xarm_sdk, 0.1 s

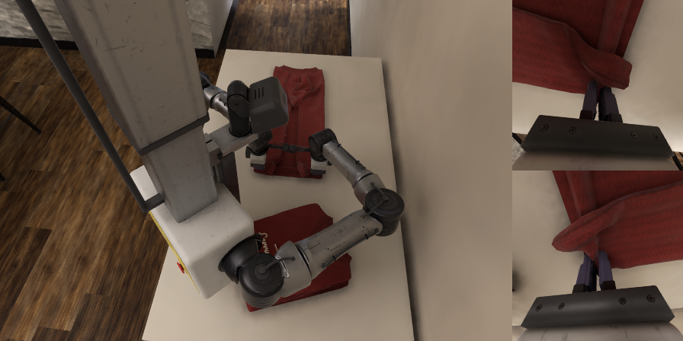R 500 42 831, 2 3 -100, 68 73 4, 8. L 344 191 834, 3 3 -100, -69 -73 -4, 8. Base. Camera -108 -450 1905, 32 48 -82, 81 -59 -3
right.set_servo_cartesian([499.6, 42.3, 831.5, 177.8, -0.2, 136.8])
right.set_gripper_position(77)
left.set_servo_cartesian([344.4, 190.6, 833.7, -177.9, -0.1, -43.3])
left.set_gripper_position(73)
base.move(0.0, 0.0, 0.0)

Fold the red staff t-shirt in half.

right.set_servo_cartesian([499.2, 40.7, 846.5, 176.2, -0.3, 137.3])
right.set_gripper_position(64)
left.set_servo_cartesian([342.8, 187.0, 848.7, -176.3, 0.1, -42.8])
left.set_gripper_position(60)
base.move(0.0, -0.1, 0.0)
